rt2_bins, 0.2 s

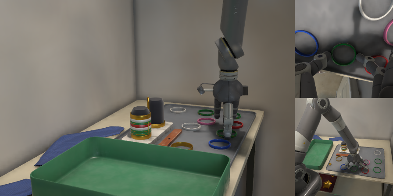R 483 -161 28, 0 -1 -100, 49 -87 1, 64, tips 0 -45 176, 30 119 162, 0 42 178, -30 119 162. Camera -20 888 433, 61 -75 -25, -78 -63 -2

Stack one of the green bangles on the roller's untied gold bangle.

0 131 129 146 128 127 129 172 128 128 128 128 128 128 128 128 128 128 128 128
